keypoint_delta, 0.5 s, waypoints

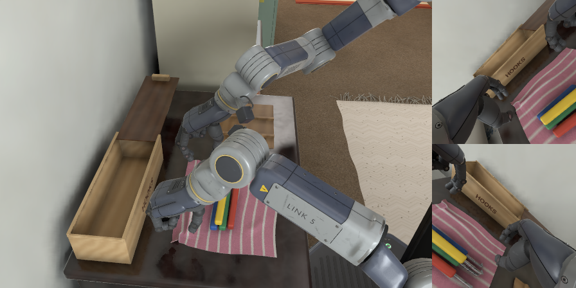R -32 569 640, 0 100 0, -100 0 0, 34, tips 15 22 124, 23 71 126, 6 71 125, -10 40 66, -21 39 59. L -67 568 445, 1 100 0, 95 -1 -30, 34, tips 15 -22 124, 24 -71 125, 6 -71 125, -10 -41 66, -21 -39 60. Base. Camera 626, 0 64 76, 100 0 0

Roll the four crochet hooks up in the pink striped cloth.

R492502519505500501496500501t500500500i500500500m500500500r500500500l500501500 L499503510498499500507500497t500499500i500500500m500500500r500500500l500500500 B500500500
